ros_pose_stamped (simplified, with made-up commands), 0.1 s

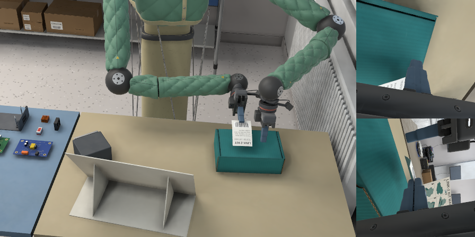R 690 244 1003, 98 -9 -17, 17 -2 98, 0. L 791 311 996, 23 -2 -97, 97 -10 23, 0. Base. Camera 2065 -173 2147, -77 9 -63, 9 100 4
right_pose: {position: {x: 0.6897, y: 0.2436, z: 1.0034}, orientation: {x: 0.566, y: 0.517, z: 0.434, w: 0.474}}
right_gripper: {position: 0.0000}
left_pose: {position: {x: 0.7910, y: 0.3109, z: 0.9962}, orientation: {x: 0.738, y: 0.664, z: 0.079, w: 0.087}}
left_gripper: {position: 0.0000}
base: {forward: 0.0000, left: 0.0000, turn_left: 0.000}

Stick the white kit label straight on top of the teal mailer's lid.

right_pose: {position: {x: 0.6923, y: 0.2621, z: 0.9999}, orientation: {x: 0.567, y: 0.516, z: 0.432, w: 0.476}}
left_pose: {position: {x: 0.7911, y: 0.3112, z: 0.9963}, orientation: {x: 0.738, y: 0.664, z: 0.079, w: 0.087}}
base: {forward: 0.0000, left: -0.0001, turn_left: -0.001}
